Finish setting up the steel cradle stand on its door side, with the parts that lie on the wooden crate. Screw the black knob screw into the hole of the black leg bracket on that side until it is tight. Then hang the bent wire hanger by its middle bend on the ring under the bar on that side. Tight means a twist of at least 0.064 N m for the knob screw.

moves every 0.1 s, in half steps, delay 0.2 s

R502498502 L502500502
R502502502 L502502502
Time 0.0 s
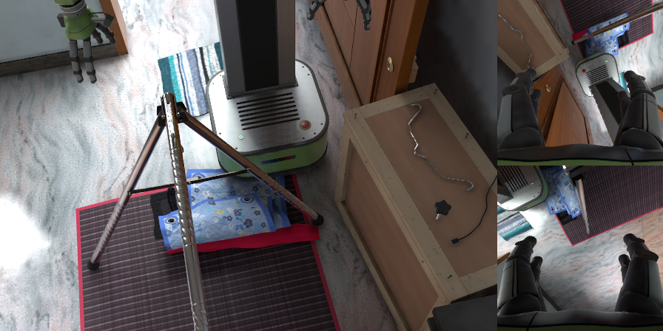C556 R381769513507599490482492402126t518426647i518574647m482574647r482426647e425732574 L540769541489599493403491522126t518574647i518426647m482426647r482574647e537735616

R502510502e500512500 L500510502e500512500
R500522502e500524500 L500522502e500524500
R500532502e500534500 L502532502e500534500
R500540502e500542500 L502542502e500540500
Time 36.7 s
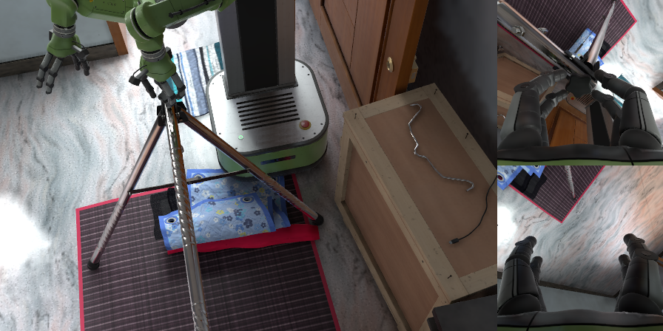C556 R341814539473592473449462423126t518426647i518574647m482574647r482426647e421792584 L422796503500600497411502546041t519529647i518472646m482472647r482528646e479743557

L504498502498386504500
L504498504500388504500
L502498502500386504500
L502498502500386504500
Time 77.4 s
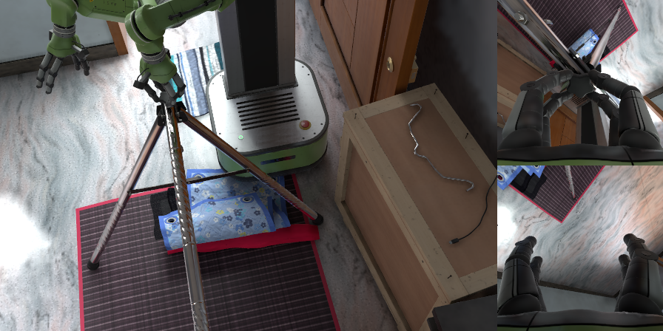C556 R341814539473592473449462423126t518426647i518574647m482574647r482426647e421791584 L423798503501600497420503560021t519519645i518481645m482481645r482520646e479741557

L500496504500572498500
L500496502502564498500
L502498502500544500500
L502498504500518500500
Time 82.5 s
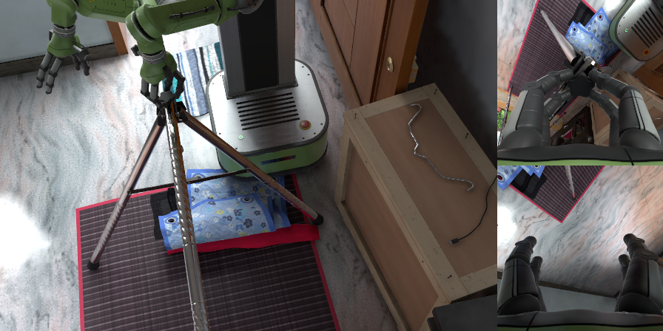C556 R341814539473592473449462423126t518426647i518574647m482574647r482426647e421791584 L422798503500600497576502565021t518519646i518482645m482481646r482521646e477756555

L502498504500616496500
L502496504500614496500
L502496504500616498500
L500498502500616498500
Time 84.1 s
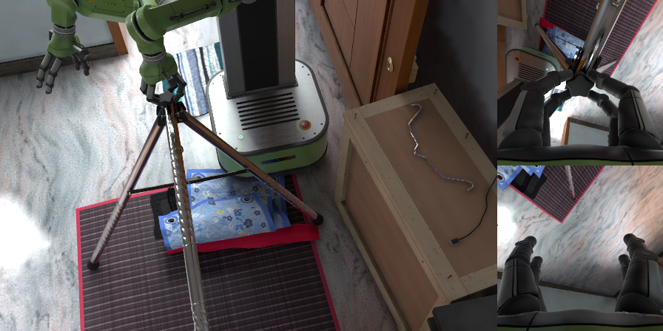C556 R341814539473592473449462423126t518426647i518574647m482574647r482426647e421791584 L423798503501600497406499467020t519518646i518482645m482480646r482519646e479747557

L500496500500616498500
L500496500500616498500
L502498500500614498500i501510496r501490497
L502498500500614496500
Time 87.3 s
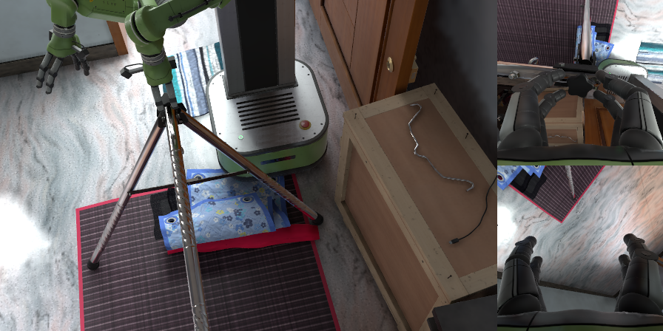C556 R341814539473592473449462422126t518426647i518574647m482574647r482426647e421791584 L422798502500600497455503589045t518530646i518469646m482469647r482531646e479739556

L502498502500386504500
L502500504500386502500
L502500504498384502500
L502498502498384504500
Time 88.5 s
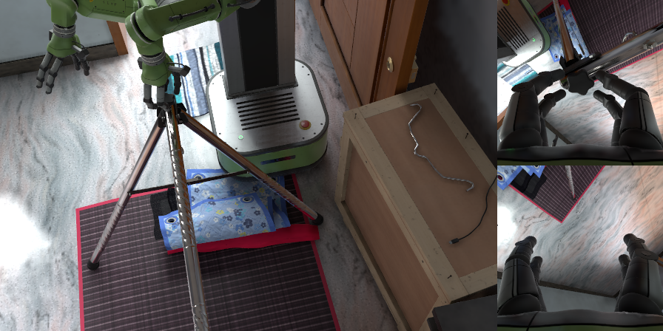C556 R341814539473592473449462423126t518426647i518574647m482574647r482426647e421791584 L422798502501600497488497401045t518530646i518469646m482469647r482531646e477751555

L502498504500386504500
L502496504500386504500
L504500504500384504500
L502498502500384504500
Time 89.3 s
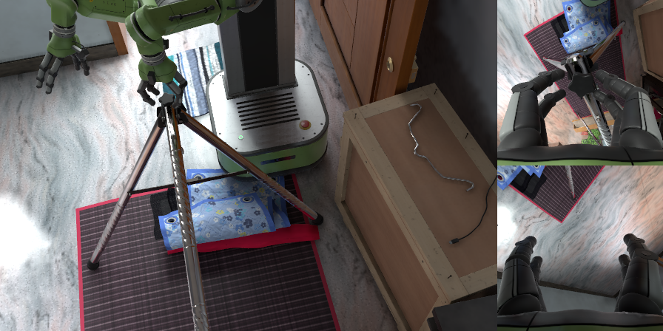C556 R341814539473592473449462423126t518426647i518574647m482574647r482426647e421791584 L422798502500600497600500500045t518530646i518469646m482469647r482531646e477754555

L502498504500384504500
L502500504500386504500t500496500i500504500m500505500r500495500
L502498504498386504500t500490500i500510500m500511500r500490500
L504498502500428502500t500489500i500511500m500512500r500488500
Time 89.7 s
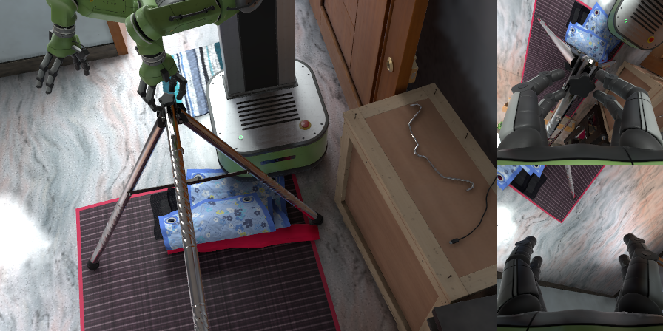C556 R341814539473592473449462423126t518426647i518574647m482574647r482426647e421791584 L422798502500600497573502568045t518530646i518469646m482469647r482531646e477754555

L504498502500518500500t500491500i500511500m500510500r500490500
L502498500500592498500t500501500i500501500m500502499r500497499
L502498500500618496500t500499499i500503498m500506497r500493497
L502498500500622496500t500496497i500506496m500509495r500488495
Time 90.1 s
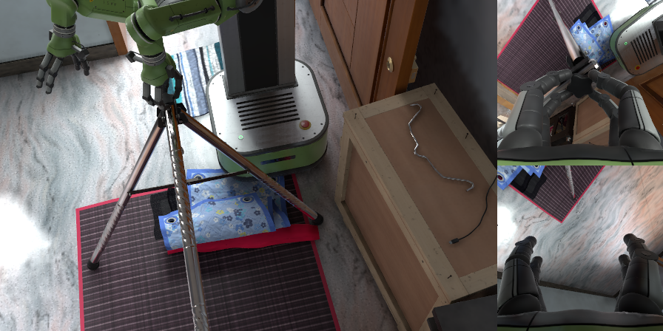C556 R341814539473592473449462423126t518426647i518574647m482574647r482426647e421791584 L422798501500600497557502582022t519519646i518481646m482479647r482522647e477754555

L502498500500622496500i500507497m500508497r500489496
L502496500500620496500t500492497i500508498m500510497r500485495
L502496500500620498500t499492498r500486496
L502496502500622498500i500506499
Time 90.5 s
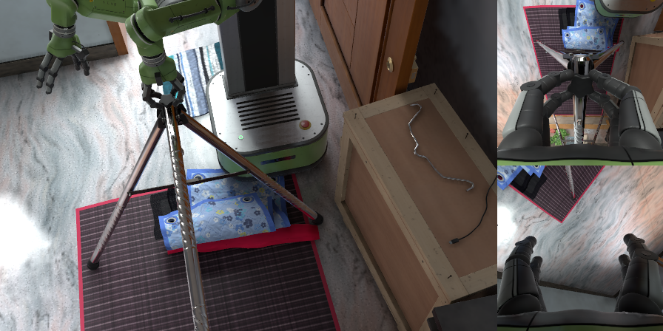C556 R341814538473592473449462422126t518426647i518574647m482574647r482426647e421791584 L423798501501600497600499508020t519520645i518484644m482481645r482522646e477753554

L500496502500622496500
L500496502500620496500
L498496502500620498500
L498496502500620498500
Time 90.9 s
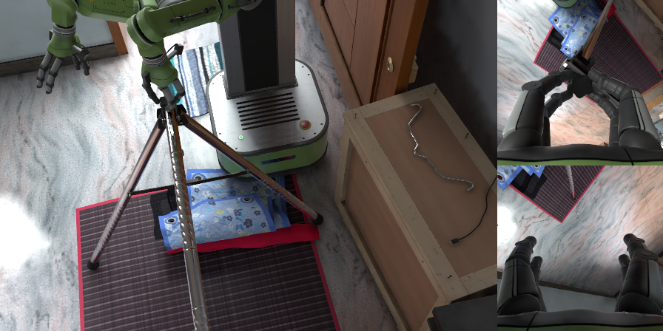C556 R341814539473592473449462423126t518426647i518574647m482574647r482426647e421791584 L423798500501600497561497421019t519519646i518484645m482481645r482521646e478751554

L498496502500622496500
L496496502500622496500
L496496504500622498500i500508497
L496496504500622498500
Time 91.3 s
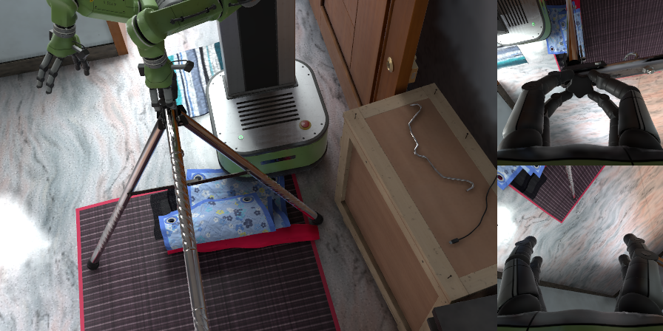C556 R341814538473592473449462422126t518426647i518574647m482574647r482426647e421791584 L423798499501600497477498403020t519519646i518483645m482481646r482521646e478748554

L498496506500620498500
L498496506500620498500
L497496508500622498500
L497496508500622496500
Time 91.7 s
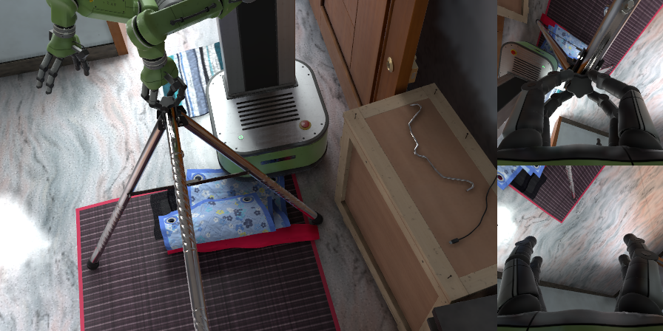C556 R341814538473592473449462422126t518426647i518574647m482574647r482426647e421791584 L423798499501600497410499456020t519518645i518483645m482480646r482520646e478744554

L497496508500622496500
L497496510500622498500
L499496510502620498500i500511496m500511497r500489496
L499496510500598498500
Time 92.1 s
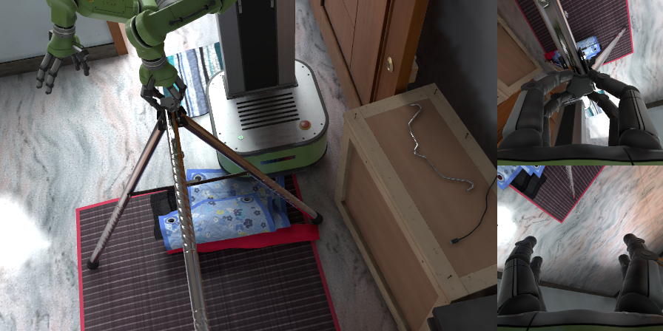C556 R341814538473592473449462422126t518426647i518574647m482574647r482426647e421791584 L423798498501600497410502543021t519517645i518480646m482480646r482518646e479739554

L499496508500554500500
Lt498497499i500516494m500507498r500493498
hold
L497496508500504500500
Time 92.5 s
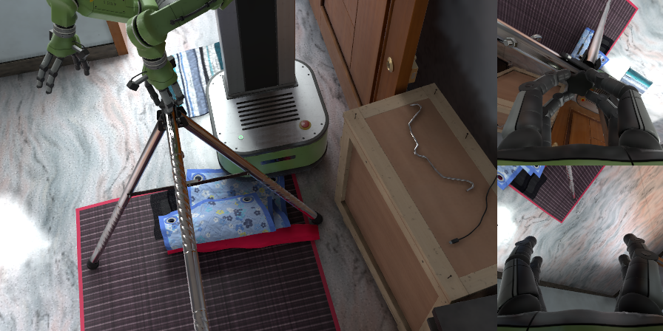C556 R341814539473592473449462422126t518426647i518574647m482574647r482426647e421791584 L423798499500600497436503577021t521515645i518478646m482484645r482516645e479736555

Li501515495m501505498r501494498
hold
Lt498499500i501512496m501503499r501496500
Lt498512505i501498502m501489504r501510504
Lt499531507i500478505m500472505r500529506
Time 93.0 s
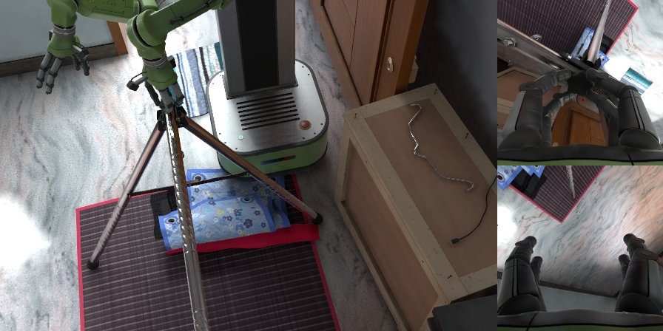C556 R341814538473592473449462422126t518426647i518574647m482574647r482426647e421791584 L423798499501600497436503576021t521516645i518478646m482484646r482516645e479736555

Lt498543505i500459503m500454504r500549503
Lt499542497i500455498m500457498r500543498
Lt499528495m500472496r500528496
Lt499514496i500485496m500484496r500514496
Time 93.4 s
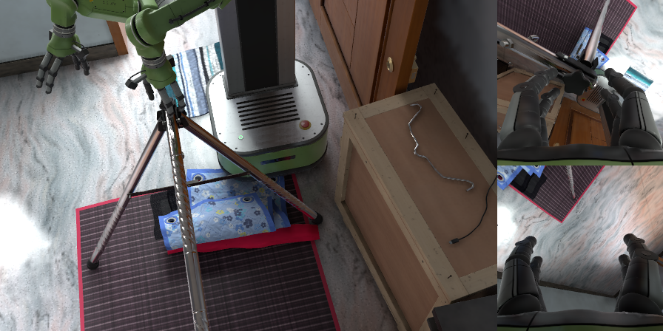C556 R340814539473592473449462423126t518426647i518574647m482574647r482426647e421791584 L423798499501600497437503578103t519560651i518441651m482442651r482560651e479735555

R502498502 L504498502
R502498502 Lt500502499
Lt500498499i500501499m500500499r500500499
L502488504t500488500i500507500m500507500r500493500
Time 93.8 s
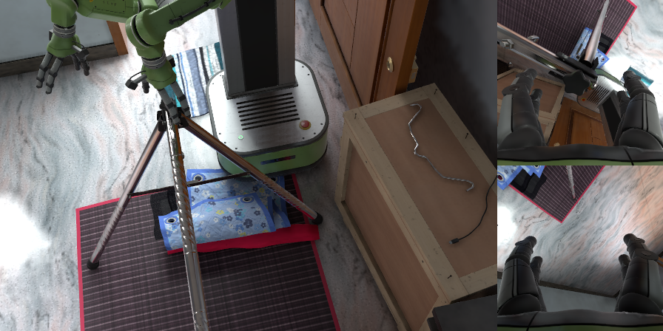C556 R341814539473592473449462422126t518426647i518574647m482574647r482426647e421791584 L423798499500600497437503578126t518574647i518426647m482427647r482573647e479735555

Re498498500 L504472502t500488500i500512500m500511500r500488500e500502500
Re498496500 L518458501500498500500t500490500i500512500m500511500r500488500e508512499
Re498496500 L538452499500492500500t500494499i500511499m500510499r500489499e518518499
Re498496500 L564454497500486500500t500495500i500511500m500510500r500489500e534528501
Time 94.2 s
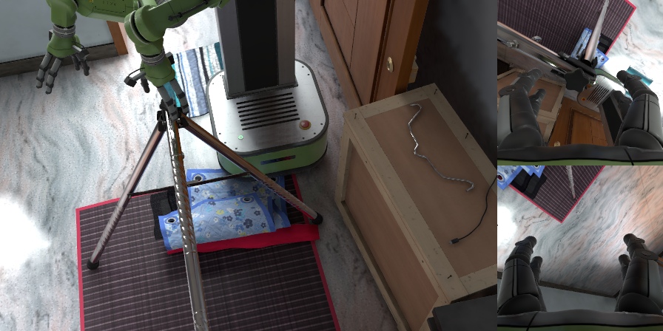C556 R341814539473592473449462422126t518426647i518574647m482574647r482426647e421791584 L423794499500600497437503578110t518562647i518436647m482436647r482563647e479735555

L591462493500482500500t500496500i500512500m500511500r500489500
L615478491502476500500t500495500i500513498m500511500r500488498
L631490488502472500500t500493500i500512494m500511497r500488494
L639502487502470498500t500492500i500513488m500511492r500487489
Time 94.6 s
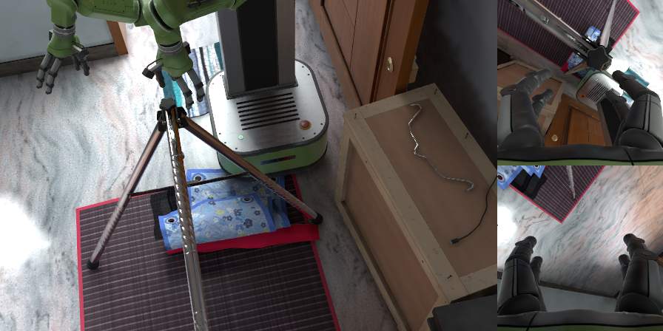C556 R341814539473592473449462422126t518426647i518574647m482574647r482426647e421791584 L441785497499600496427502569086t518555647i518453646m482451647r482548646e491742556

L639506487504470498500t500491499i500512486m500512486r500487486
L639510487504470498500t500491495i500511490m500511487r500489490
L640512485502470498500t500491492i500510496m500511492r500490495
L640516485502470498500t500491488i500510499m500510497r500491499
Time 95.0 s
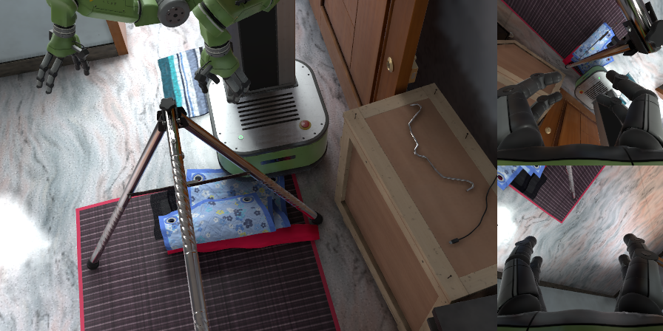C556 R341814539473592473449462422126t518426647i518574647m482574647r482426647e421791584 L470786494499600497414501552057t518543645i518470632m482467634r482530632e508748559

L639518487504470498500t500489489i500511500m500510499r500489500
L639522487502470498500t500490493i500505500m500506500r500495500
L639524487502470498500t500492497i500504500m500505500r500495500
L637526487502472498500t500492499m500505500
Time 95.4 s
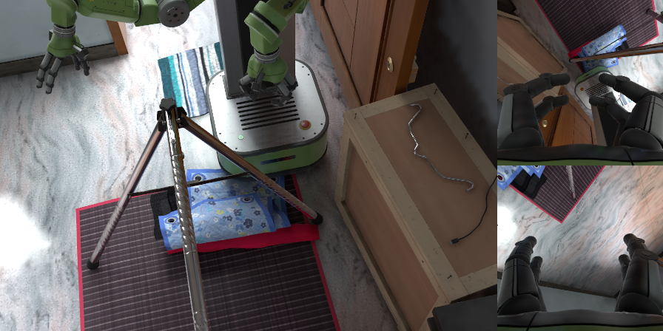C556 R341814539473592473449462422126t518426647i518574647m482574647r482426647e421791584 L499790490499600498405500532032t518529632i518481631m482478631r482519631e522752561

L637530487502472498500
L635534486502472498500t500495500
L633536486500472498500t500495500
L633536486500472498500t500500499i500501499r500499499
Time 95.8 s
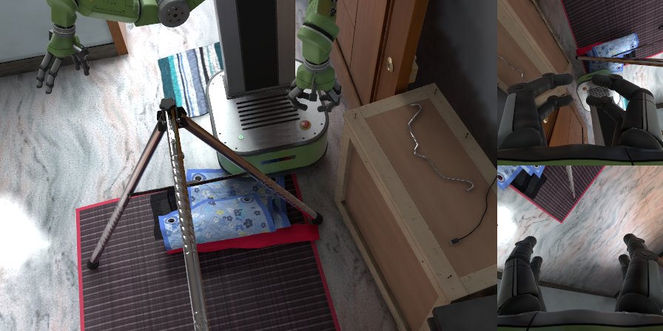C556 R341814539473592473449462423126t518426647i518574647m482574647r482426647e421791584 L528797487499600499401499512023t518521631i518483631m482483631r482517631e534756561

L631540488500472498500t500498498i500504498m500504498r500496498
L631542488500472498500t500498500i500501500m500500499r500500499
L629544488500472500500i500499500m500499500r500501500
L621548487498474500500i500498501r500502501
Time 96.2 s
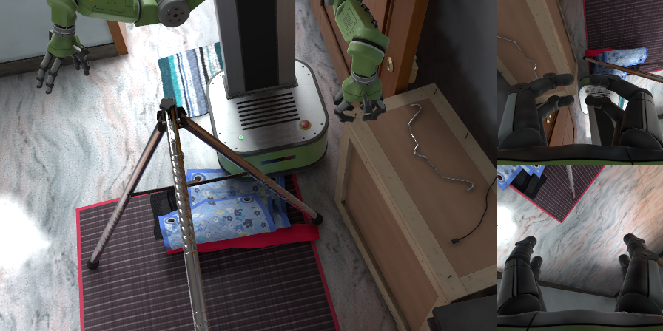C556 R341814539473592473449462423126t518426647i518574647m482574647r482426647e421791584 L556805483500600500400500491017t518518630i518485630m482485630r482515630e545760558

L609554488498476498500
L585554493498482498500
L561548495498488498500
L536540497498492498500
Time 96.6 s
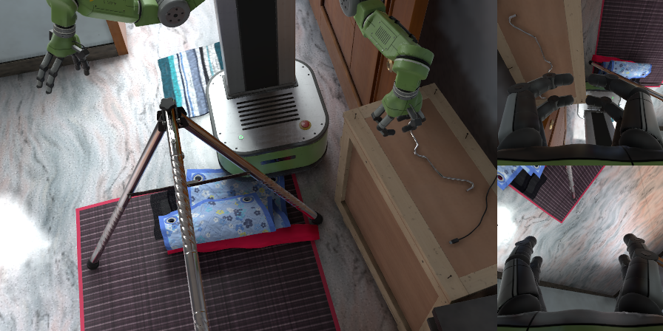C556 R341814539473592473449462422126t518426647i518574647m482574647r482426647e421791584 L578817481499600501403499474018t518517631i518483630m482483630r482517630e556765553

L514528499
L502516500
hold
hold
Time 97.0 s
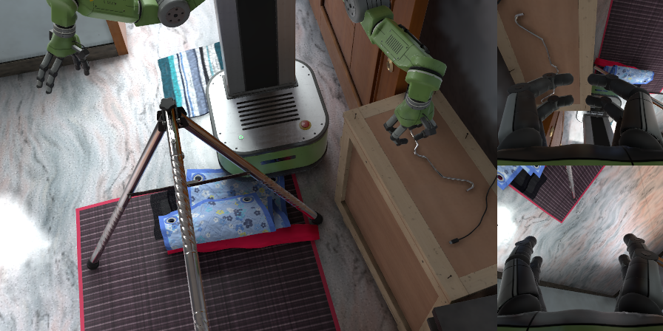C556 R341814539473592473449462423126t518426647i518574647m482574647r482426647e421791584 L583823480500600501404500470018t518517631i518483630m482483630r482517630e558767552

hold
hold
hold
L500500502
hold
L500500502
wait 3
R500504502e500498500 L500506502e502516498
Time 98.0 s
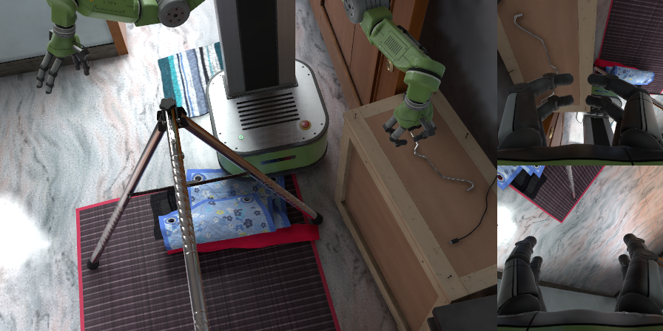C556 R341814539473592473449462423126t518426647i518574647m482574647r482426647e421791584 L583824480500600500404500471018t518517631i518483630m482483630r482517630e558768553

R500518502e502500500 L500518502e502530498
R502534502e498546498 L500534502e500538498
R502544500e494566498 L502544502e500544498
R500554500e500562500 L500554502e500552500
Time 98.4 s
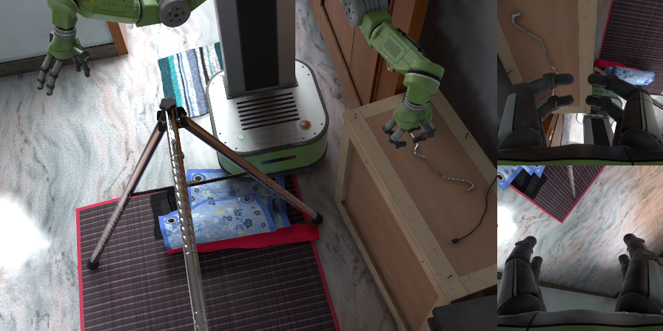C556 R341818539473592473449462423126t518426647i518574647m482574647r482426647e421794584 L583828480500600500404500471018t518517631i518483630m482483630r482517630e558773552

R500554502e502550500 L500554500e500552498
R502550502e502548500 L500550502e500548498
R502544502e502546500 L502544502e500544500
R500542502e500544500 L502542502e500544500
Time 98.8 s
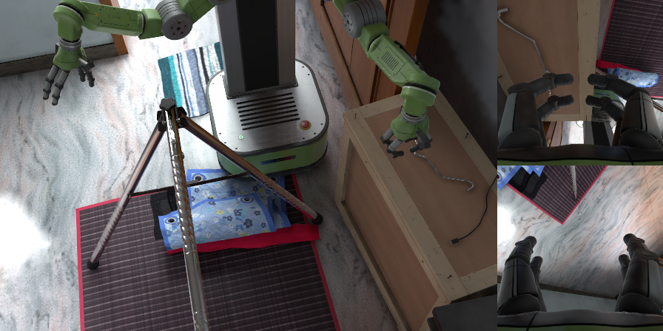C556 R341830539473592473449462423126t518426647i518574647m482574647r482426647e421806584 L583839480500600500404500471018t518517631i518483630m482483630r482517630e558784552

R500542502e500544500 L500540502e500544498
R500542502e500544500 L500540502e500542498
R500534502e500540500 L500536502e500538498
R500522502e498532498 L500524502e500530498
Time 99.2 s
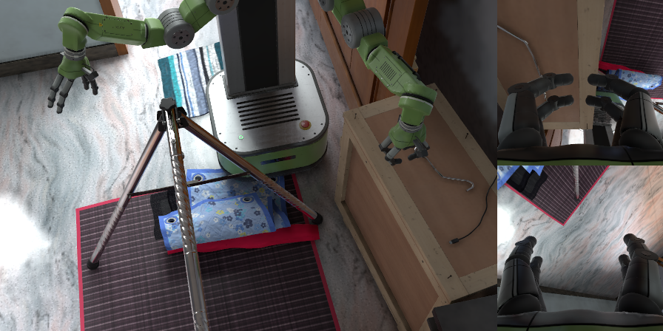C556 R341838539473592473449462423126t518426647i518574647m482574647r482426647e421813584 L583847480500600500404500471018t518517631i518483630m482483630r482517630e558791552

hold
hold
hold
hold
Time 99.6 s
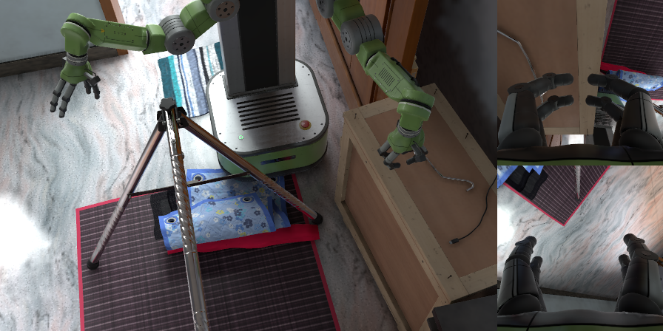C556 R341842539473592473449462423126t518426647i518574647m482574647r482426647e420819584 L583851480500600500404500471018t518517631i518483630m482483630r482517630e558797552

hold
L512500503500498500500
L526502504500496500500
L544506507500492500500
L559510511500488500500
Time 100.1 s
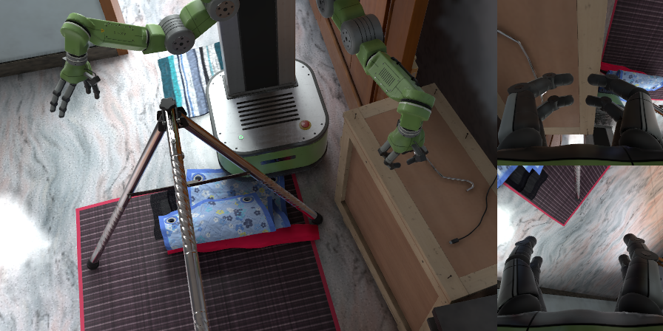C556 R341842539473592473449462423126t518426647i518574647m482574647r482426647e420819584 L584852480500600500405500470018t518517631i518483630m482483630r482517630e558797552

L577512514498484500500
L585514515498484500500
L579512514498484500500
L569510511500486500500
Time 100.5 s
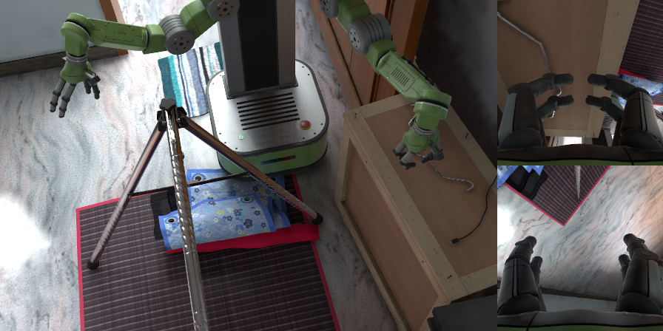C556 R341842539473592473449462423126t518426647i518574647m482574647r482426647e420819584 L598854482500600500408500461018t518517631i518483630m482483630r482517630e567796552

L549506510500490500500
L532502506
L516502505498498498500
hold
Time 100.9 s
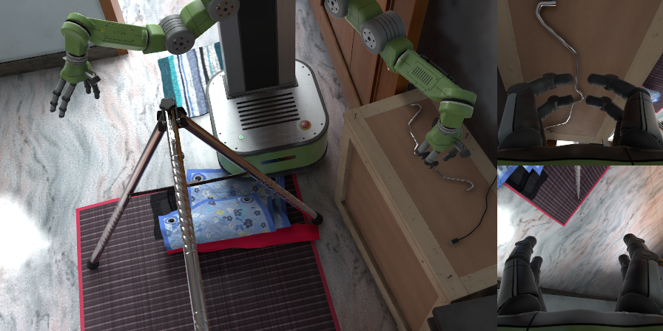C556 R341842539473592473449462423126t518426647i518574647m482574647r482426647e420819584 L611856484499600500412499453018t518517631i518483630m482483630r482517630e573794550

hold
hold
hold
hold
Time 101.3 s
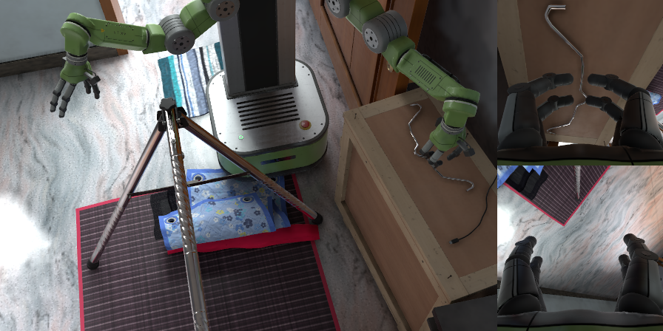C556 R341842539473592473449462423126t518426647i518574647m482574647r482426647e420819584 L613856484500600500412500452018t518517631i518483630m482483630r482517630e573794551

L498506500
L498516498500498500500
L498530496
L498538496500498500500
L498544496
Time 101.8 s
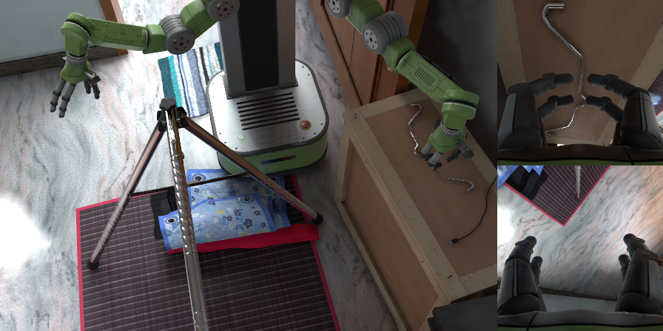C556 R341842539473592473449462423126t518426647i518574647m482574647r482426647e420819584 L612860484500600500412500452018t518517631i518483630m482483630r482517630e573795550

L500544498
L500534498
L500524500
L500514500
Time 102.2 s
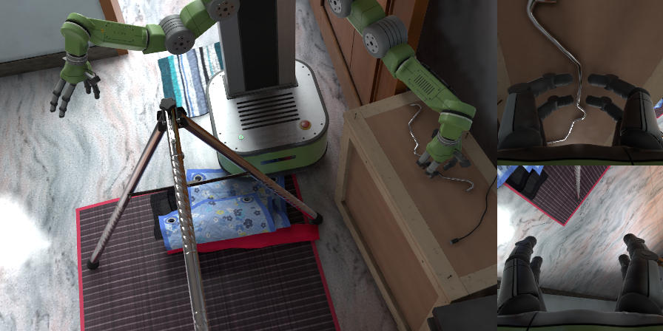C556 R341842539473592473449462423126t518426647i518574647m482574647r482426647e420819584 L612869483500600501413500451018t518517631i518483630m482483630r482517630e574798549

L500508502
L500504502
hold
hold
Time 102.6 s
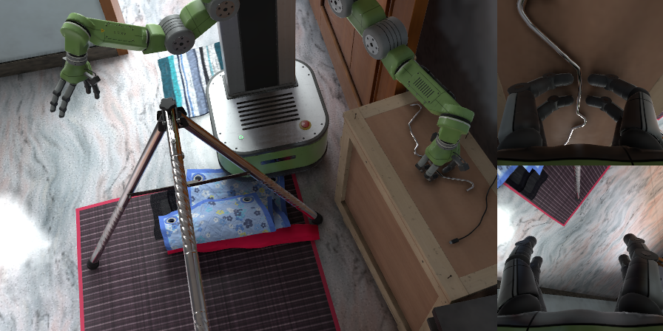C556 R341842539473592473449462423126t518426647i518574647m482574647r482426647e420819584 L612872483500600500413500451018t518517631i518483630m482483630r482517630e574798549

L500498502500498500500t500497500i500503500m500502500r500497500
Lt500494500i500505500m500505500r500495500
Li500505500r500495500
Lt500496500i500505500m500505500r500495500
Lt500497500i500505500m500505500r500495500
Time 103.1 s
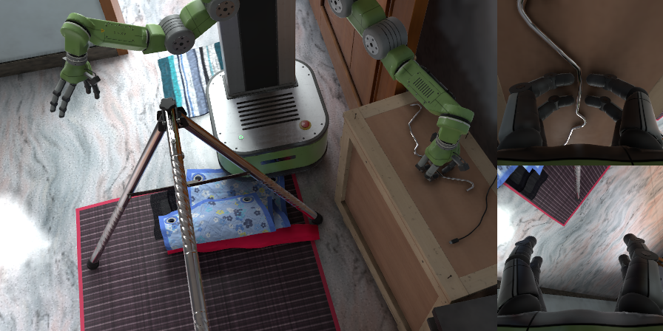C556 R341842539473592473449462423126t518426647i518574647m482574647r482426647e420819584 L612872483500600500413500450013t518514631i518485631m482485630r482514631e574798549

Lt500497500i500505500m500505500r500495500
Lt500496500i500505500m500505500r500495500
L500500502t500496500i500500499m500502500r500499500
Lt500499498i500504497m500504497r500496497
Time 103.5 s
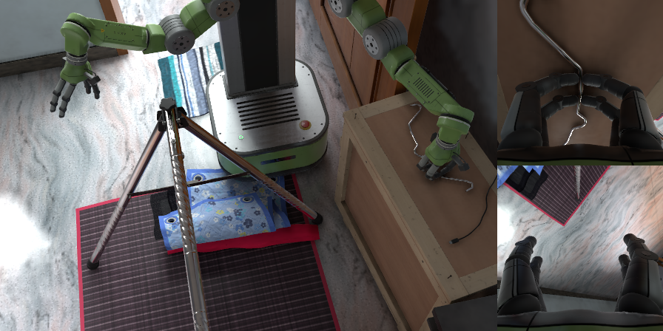C556 R341842539473592473449462423126t518426647i518574647m482574647r482426647e420819584 L612871483500600500413500450002t518509631i518491631m482491631r482509631e574798549

Lt500498497i500507496m500506496r500494496
hold
Lr500493496
Lt500497498i500507496m500507496r500492496
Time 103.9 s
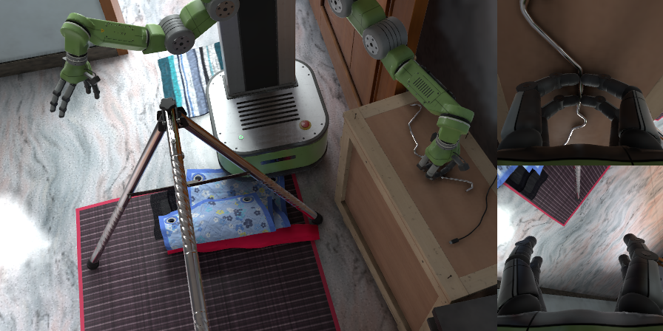C556 R341842539473592473449462423126t518426647i518574647m482574647r482426647e420819584 L612872483500600500413500450001t518508630i518491630m482492630r482508631e574798549

Lt500496497i500508495m500508495r500491495
Li500509495m500509495
Lt500495497i500510495r500490494
Li500510494m500510494r500489494
Lt500494497i500511494m500511494r500488493
Lt500493496i500512493m500512493r500487492
hold
L500498502t500493495i500513492m500513491r500486491
L500492502t500492495i500514492m500514491r500485491
L500482502i500515491m500515490r500484490
L500476500t500491494i500516490m500516489r500484489
L500474500
L500468502t500490493i500517489m500517488r500482488
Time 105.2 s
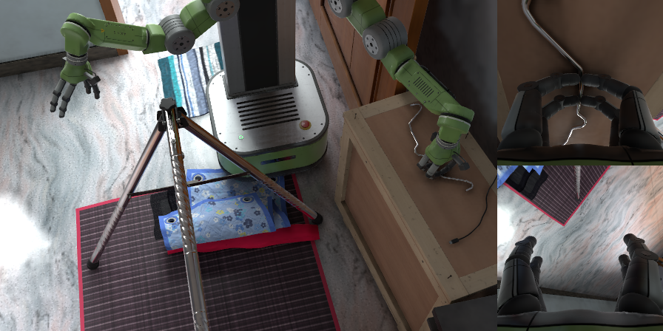C556 R341842539473592473449462422126t518426647i518574647m482574647r482426647e420819584 L612870483500600500413500450000t518508630i518492631m482492631r482508631e574798549

L500462502i500517488m500518487
L500460502t500489493i500518488r500481487
L500462502t500489492i500519487m500520486r500481486
L500466502
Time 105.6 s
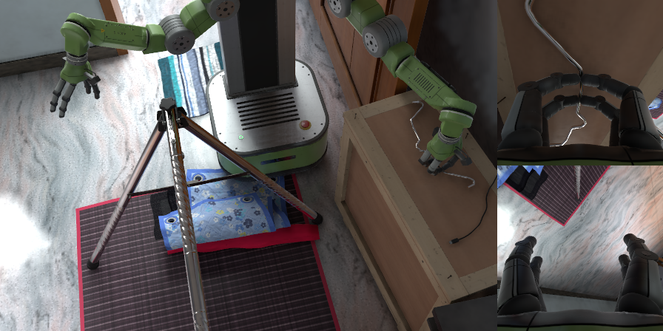C556 R341842539473592473449462423126t518426647i518574647m482574647r482426647e420819584 L612863483500600500413500450000t518508630i518492631m482492631r482508631e573796549

L500472502t500488492i500520486m500521485r500479485
hold
L500494502
hold
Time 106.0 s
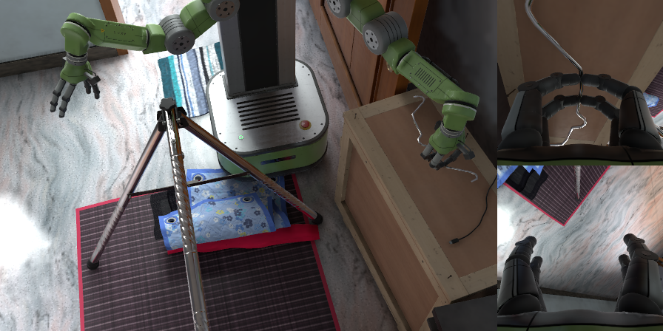C556 R341842539473592473449462423126t518426647i518574647m482574647r482426647e420819584 L612857483500600500413500450000t519508630i518492631m482492631r482508631e573794549

hold
hold
L494490502
L486480501
L476466500
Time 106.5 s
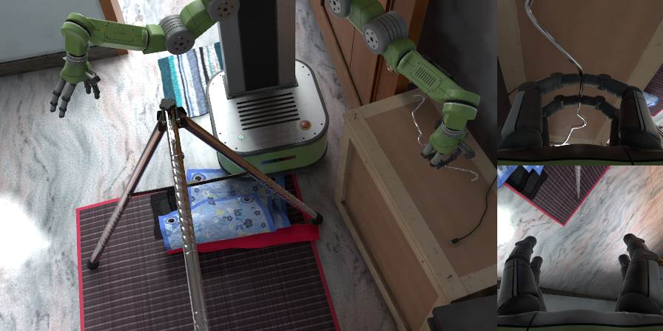C556 R341842539473592473449462423126t518426647i518574647m482574647r482426647e420819584 L612856483500600500413500450000t519508630i518492631m482492631r482508631e573794549

L464454497500498500500
L448444496500492500500
L430440495498484502500
L414444493496474502500
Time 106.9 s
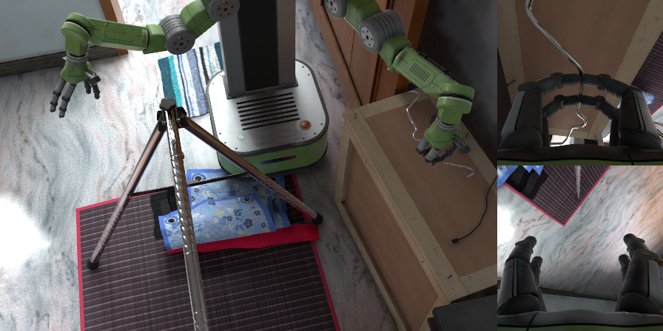C556 R341842539473592473449462423126t518426647i518574647m482574647r482426647e420819584 L605847482500600499414500448000t519508630i518492631m482492631r482508631e569792551

L402450492494468502500m500521483
L392456490494462504500
L387458489494458506500
L385462489494456506500
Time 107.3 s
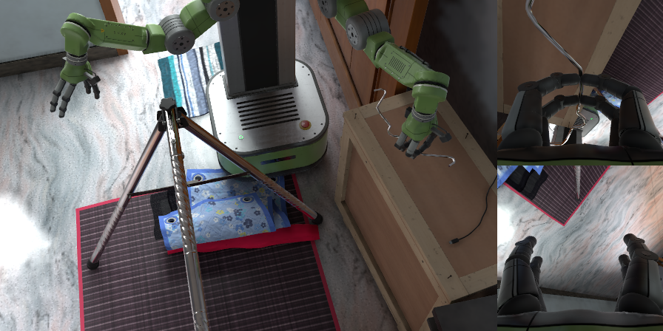C556 R341842539473592473449462423126t518426647i518574647m482574647r482426647e420819584 L585836480500600494428496431000t519508630i518492631m482492631r482508631e559794554

L384464491494456506500
L382466491491456507500
L382470491491456507500
L382472491491456507500
